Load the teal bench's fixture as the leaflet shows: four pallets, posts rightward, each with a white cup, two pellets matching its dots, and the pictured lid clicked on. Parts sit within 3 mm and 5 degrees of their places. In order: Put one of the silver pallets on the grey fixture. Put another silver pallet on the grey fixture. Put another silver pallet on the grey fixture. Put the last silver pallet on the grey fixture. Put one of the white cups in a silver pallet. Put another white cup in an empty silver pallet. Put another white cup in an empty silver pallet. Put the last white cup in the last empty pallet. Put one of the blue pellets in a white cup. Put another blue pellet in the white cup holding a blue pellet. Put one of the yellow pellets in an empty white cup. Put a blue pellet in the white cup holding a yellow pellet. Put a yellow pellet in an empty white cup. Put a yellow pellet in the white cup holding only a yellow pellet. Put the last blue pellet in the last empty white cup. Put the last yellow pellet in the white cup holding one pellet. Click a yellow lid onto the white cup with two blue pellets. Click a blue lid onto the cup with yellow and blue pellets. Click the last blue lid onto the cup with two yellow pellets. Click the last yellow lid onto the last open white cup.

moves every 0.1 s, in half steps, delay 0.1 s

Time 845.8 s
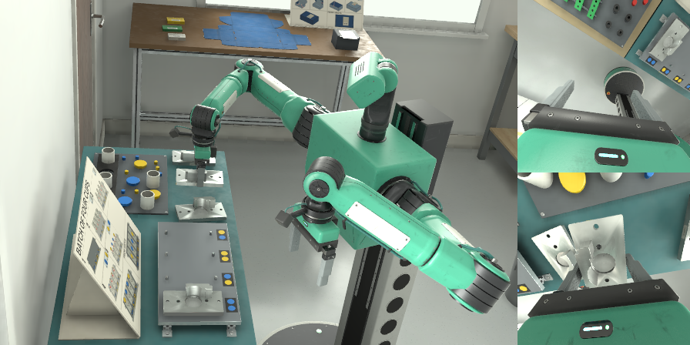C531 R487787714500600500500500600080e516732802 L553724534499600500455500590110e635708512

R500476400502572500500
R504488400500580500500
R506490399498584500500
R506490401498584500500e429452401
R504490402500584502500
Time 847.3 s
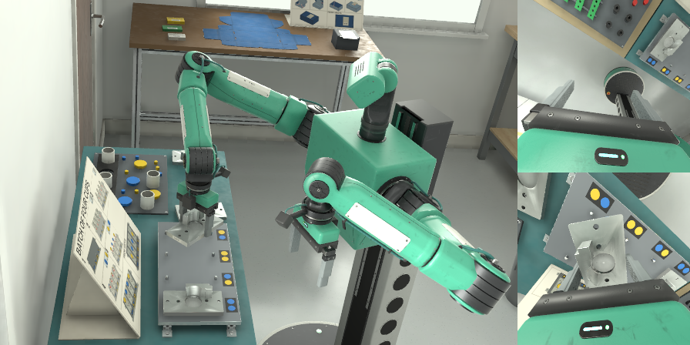C531 R489780631501600501568500427080e478701720 L552724533499600500455500590110e635708512

R502490402498582502500e512486398
R503494404498572502500e514494400
R502504410498560500500e515504404
R502528433498536500500e509518427
R501550461498514500500e502532447
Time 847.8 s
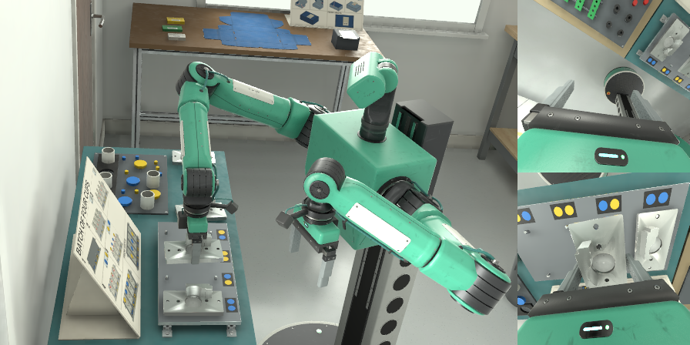C531 R490782606500600500514500401080e482701695 L553725533499600500455500590110e635708512

R499554486
R500544498
R501524504
R503506504
R503496504
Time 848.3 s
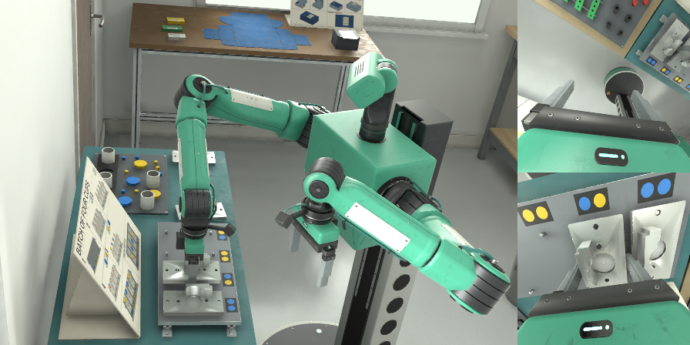C531 R490793604500600499512499401080e481706691 L553724533499600500456500590110e635708512

hold
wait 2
R499496504
hold
R501494504
hold
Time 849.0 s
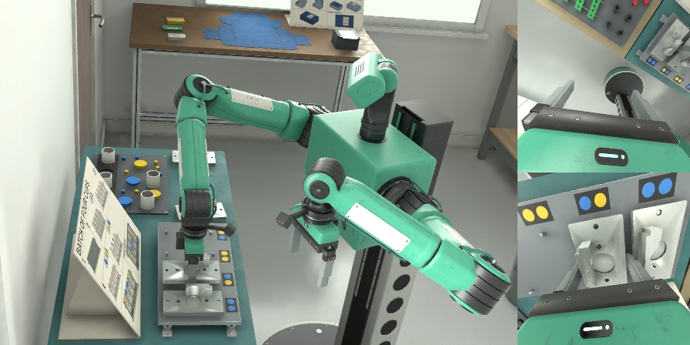C531 R489793604500600500512500401080e481706691 L553724533499600500455500590110e635708512

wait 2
R503502504
R503508504502502500500
R503510504
R503512504
R503512504
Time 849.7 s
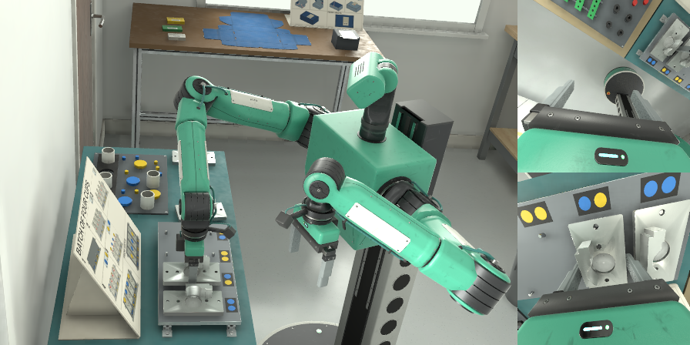C531 R490795604500600500512500401080e481708690 L553724533499600500455500590110e635708512

R501512504500500500500
R501506504
hold
hold
R501502504500500500510
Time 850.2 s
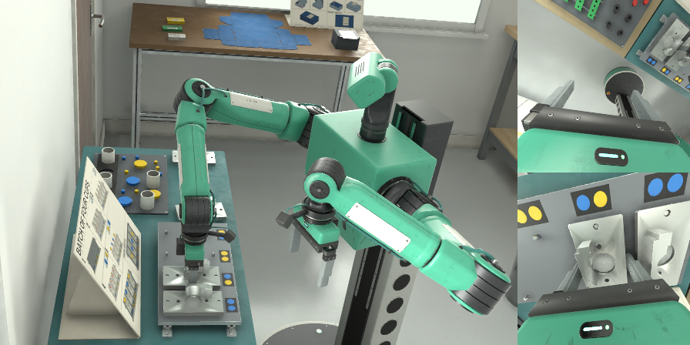C531 R490797604500600500512500401080e481709690 L553724533499600500456500590110e635708512

hold
hold
hold
R502484502
R502462502
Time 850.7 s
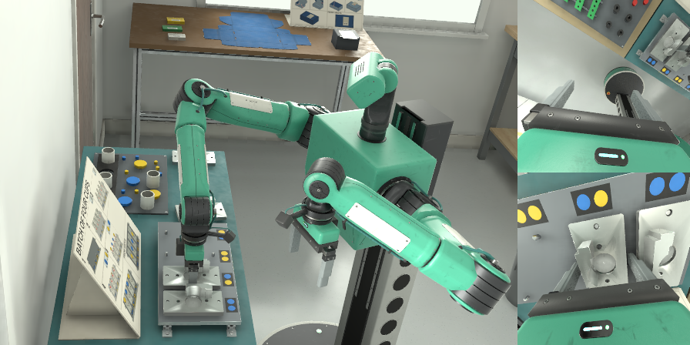C531 R490797604500600500512500401090e481708690 L552724533499600500456500590110e635708512

R499436508
R499414518
R498424543500500500506
R496456578
R495484605e493478593
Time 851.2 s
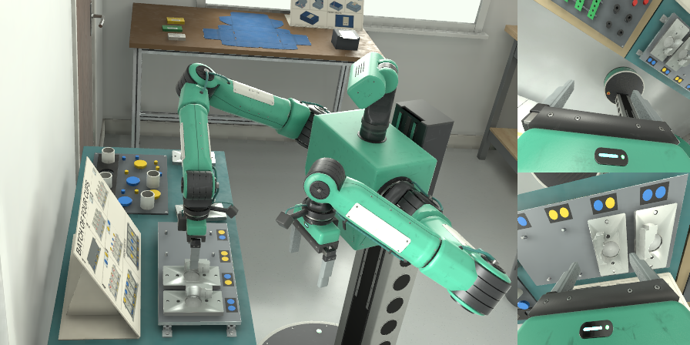C531 R489780614500600500512500401096e481699703 L553724533499600500456500590110e635708512

R494498611
R494502611
R495504609
R495502609
R494504611
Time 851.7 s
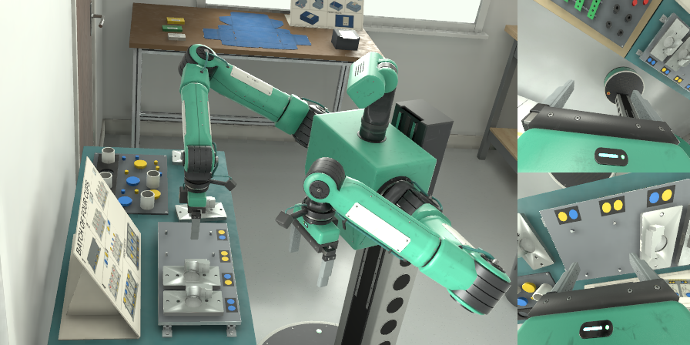C531 R487780644500600500512500401096e481697732 L553724533499600500456500590110e635708512

R494504611
R494504611e526514607
R493504609e531518606
R495502609e537526605
R495502609e544538608
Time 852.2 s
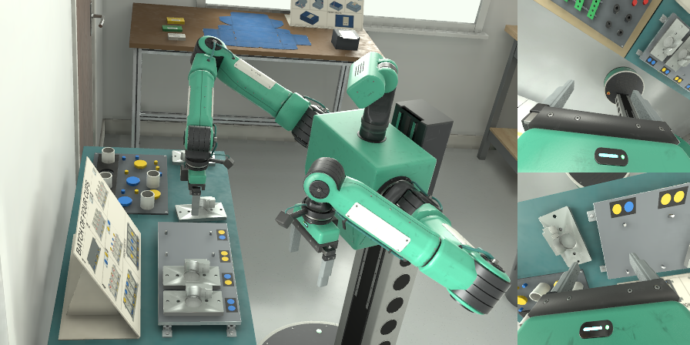C531 R485782674499600500512500401096e489703764 L553724533499600500456500590110e635708512

R495504609e549562611
R493504609e556572608
R493504609e567562602
R493502609e576562594
R495502607e578580583
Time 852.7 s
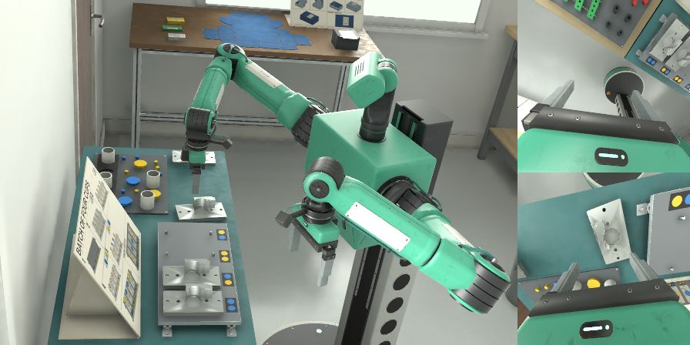C531 R483783704500600499512500401096e507721794 L552724533499600500456500590110e635708512

R493504609e585580574
R492504611
R491502609
R493502607
R493504609
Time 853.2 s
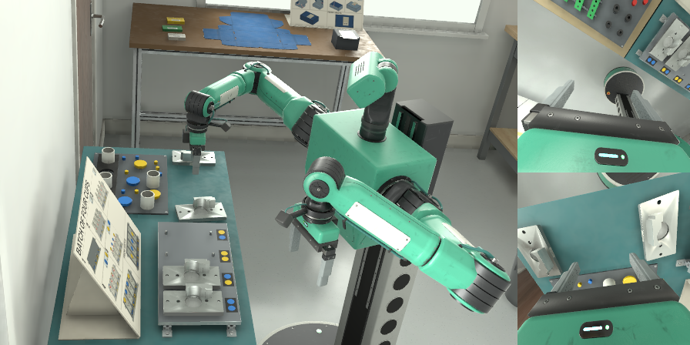C531 R482785734500600500512500401096e532742811 L552724533499600500455500590110e635708512

R491504609e577558523
R491502609e572546517
R491502609e568522516
R493508607e564504515
R494516599e553496511
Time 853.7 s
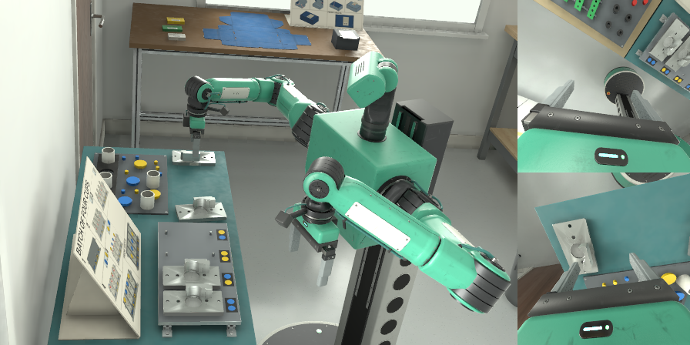C531 R480787764500600500512500401096e554752816 L552724533499600500455500590110e635708512

R496526576e540484509
R498536545e528484507
R500532520
R501514506500500500500
R500500502
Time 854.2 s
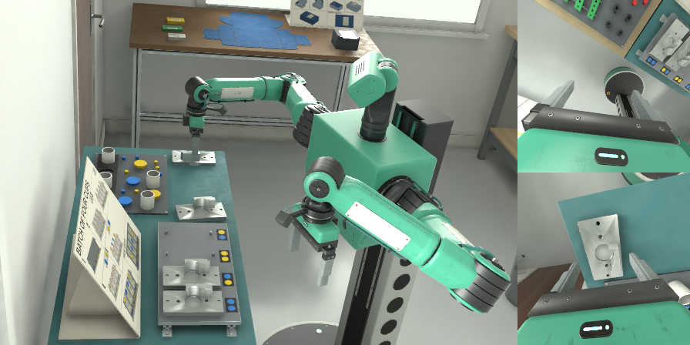C531 R479794775500600500512500401096e560750818 L552724533499600500455500590110e635708512

hold
hold
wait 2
R503498495
hold
hold
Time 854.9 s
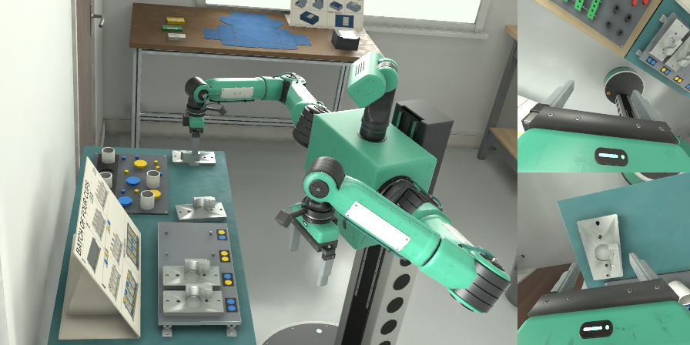C531 R479794775500600500512500401096e560750818 L552724533499600500456500590110e635708512

hold
R504512501
R505528503
R505540503
R505544503e506504501
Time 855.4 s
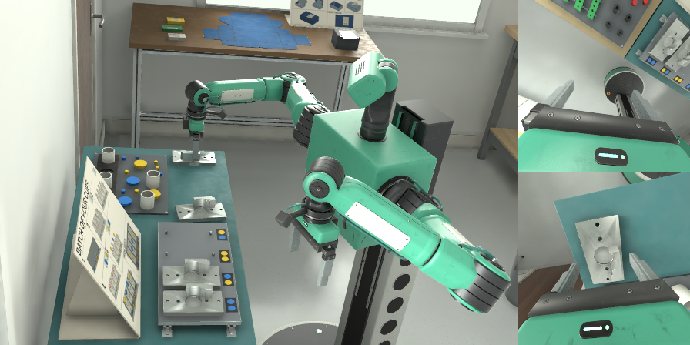C531 R479800775500600500512500401096e561749818 L552724533499600500456500590110e635708512

R504536501
R502524500
R502512500
hold
hold
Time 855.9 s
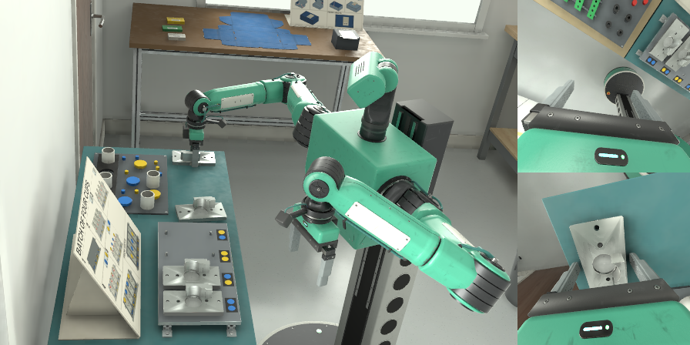C531 R479806775500600500512500401096e562749818 L552724533499600500455500590110e634708512

R502498500500500500460
R502498500500500500460
R502498500500500500460
R502498500500500500490
R502498500500500500490
R502498500500500500490
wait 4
R502476498
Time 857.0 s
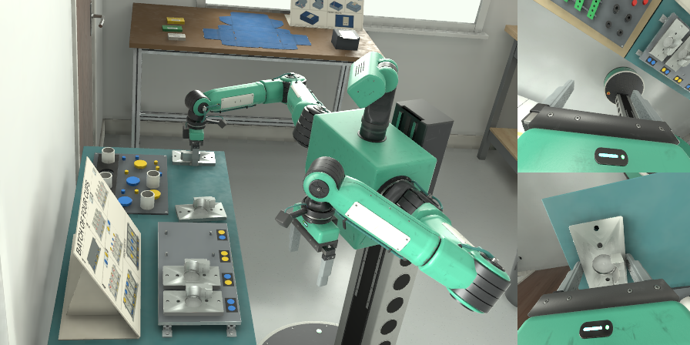C531 R479806775500600500512500401080e562749818 L552724534499600500456500590110e634708512

R504452487500498500500
R503446451500484502500e473496497
R505450416500468502500e452492494
R506462397500448500500e435482491
R507476393500434498500e427474489
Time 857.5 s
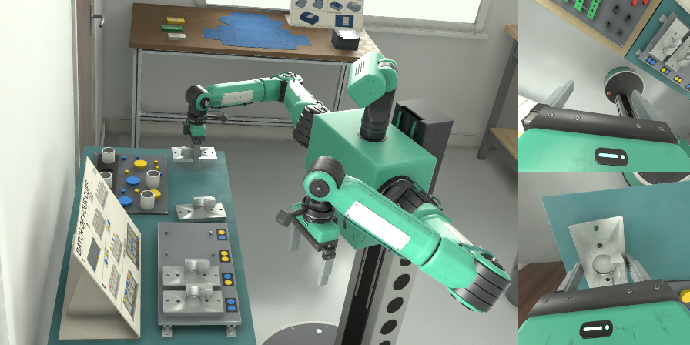C531 R480795762500600501529501404080e552747817 L552724534499600500455500590110e635708512

R509482393498430498500e422470484
R509482393498428500500e414470475
R509482393498426500500
R507482393498426500500
R507482391498426500500
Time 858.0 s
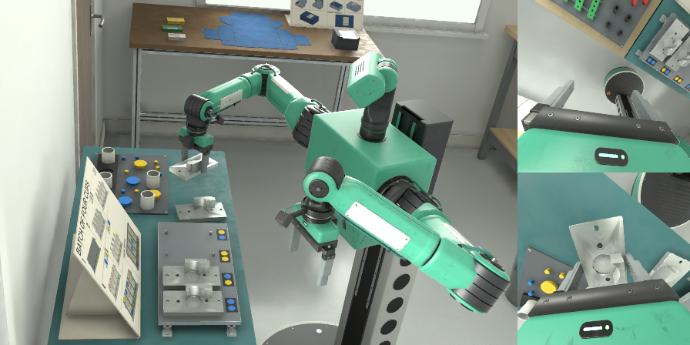C531 R482791733500600500584500445080e529738809 L552724534499600500456500590110e635708512

R509482391498428500500
R509482393498428500500
R507482393498426500500e405454424
R507482391498426498500e407452413
R507480391500428500500e412458406
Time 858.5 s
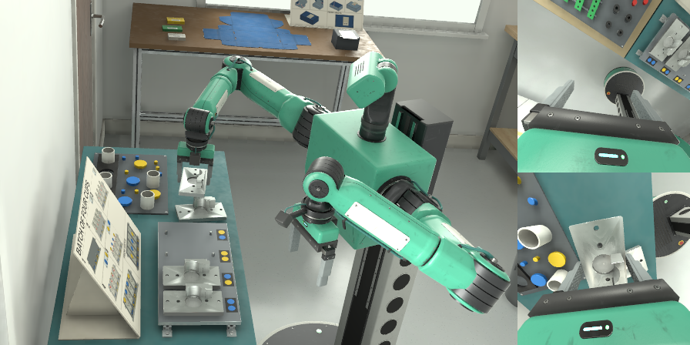C531 R483788703500600500599500513080e502726790 L552724533499600500456500590110e635708512

R507482393500426500500e419466401
R507482393498426500500e430466397
R507482393498428498500e438470395
R505482393498428500500e445476390
R507482391498426500500e452482391
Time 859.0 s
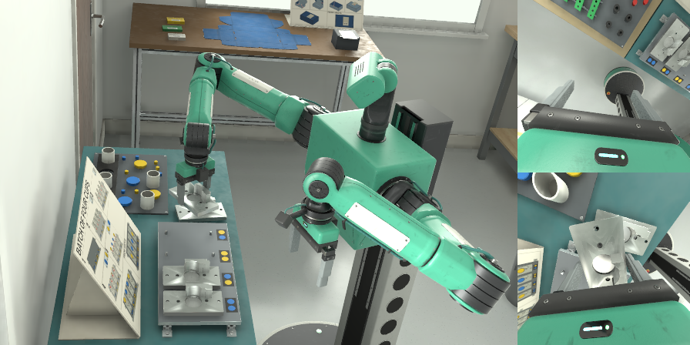C531 R484783673500600501567499574080e483717761 L552724533499600500455500590110e635708512

R507484393498428500500e460488391
R505482395498428500500e468490392
R505484395498430500500e476492389
R506488397498444500500e482496391
R505498404498458500500e488502399
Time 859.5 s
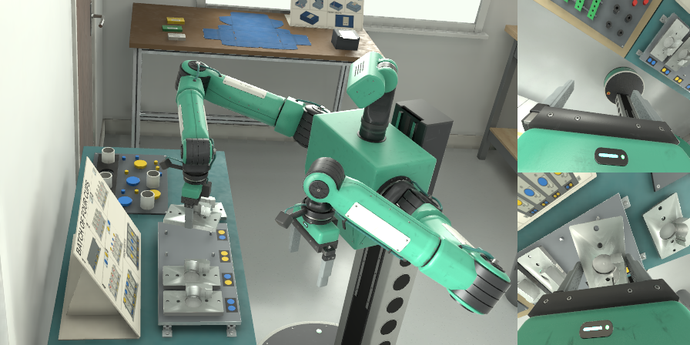C531 R486780643500600500504500600080e475715731 L552724533499600500455500590110e635708512

R506522430498476500500e492514422
R505546458500490500500e493526450
R501552486e495528472
R500544500
R499524504
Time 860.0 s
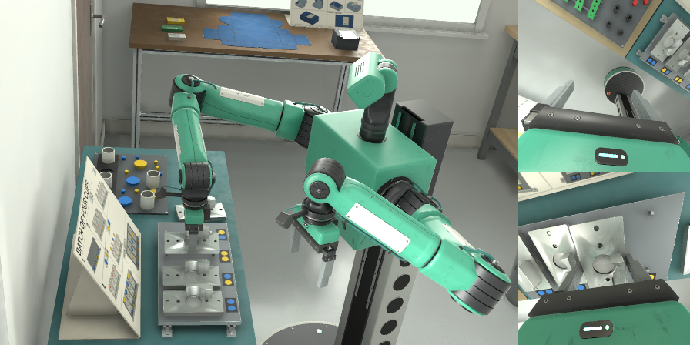C531 R487790628500600501488499599080e473720719 L552725533499600500456500590110e635708512

hold
hold
hold
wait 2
R501496504
R501496506
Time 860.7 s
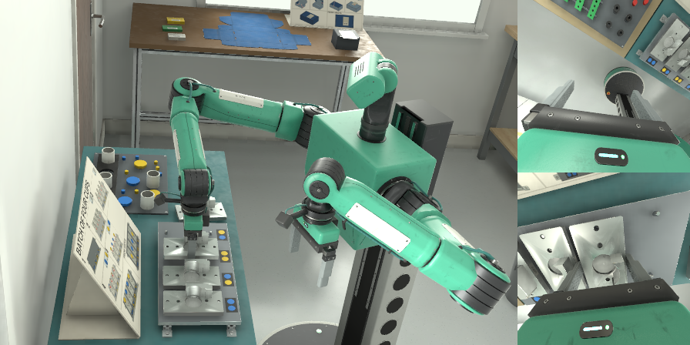C531 R487792629500600500489500599080e473721719 L553724533499600500455500590110e635708512

hold
hold
hold
R500502502498500500500
R498508502498500502500
R499512504
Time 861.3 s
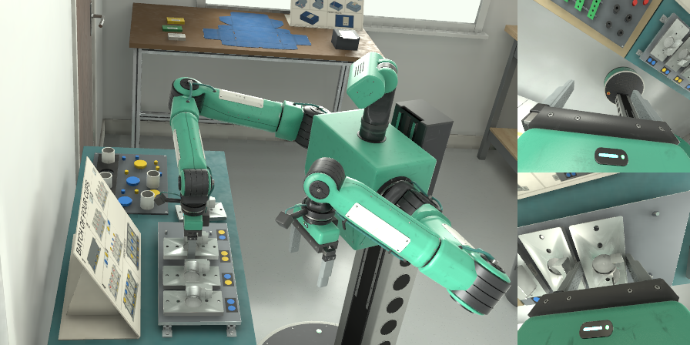C531 R486793629500600500489500599080e473722719 L553724533499600500455500590110e635708512

R503512504
R502512502
R501514504500500500500
hold
hold
